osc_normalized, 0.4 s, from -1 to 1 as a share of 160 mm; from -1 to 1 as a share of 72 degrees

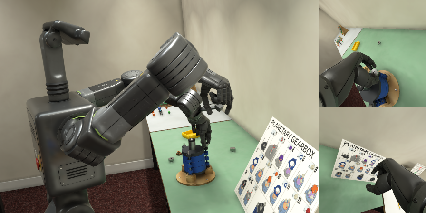R 416 -242 352, 0 0 -100, 70 -71 0, 21, tips 15 22 124, 15 72 126, 6 44 74, -10 40 66, -22 39 59. L 531 34 141, 0 0 -100, -72 -69 0, 28, tips 15 -25 124, 23 -68 125, 6 -68 126, -10 -40 65, -22 -39 59. Base. Camera -137 -1047 628, 40 88 -24, 89 -44 -12

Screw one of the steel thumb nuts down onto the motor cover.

[-0.001, 0.003, 0.001, 0.000, 0.000, 0.000, 0.55, 0.000, 0.000, 0.000, 0.000, 0.000, 0.000, 0.000, 0.000, 0.000, 0.000, 0.000, 0.000, 0.000, 0.000, 0.000, -0.001, 0.002, 0.000, 0.000, 0.000, 0.000, 0.50, 0.000, 0.000, 0.000, 0.000, 0.032, 0.000, 0.000, 0.038, 0.000, 0.001, 0.001, 0.008, -0.002, -0.001, 0.010, 0.000, 0.000, 0.000]
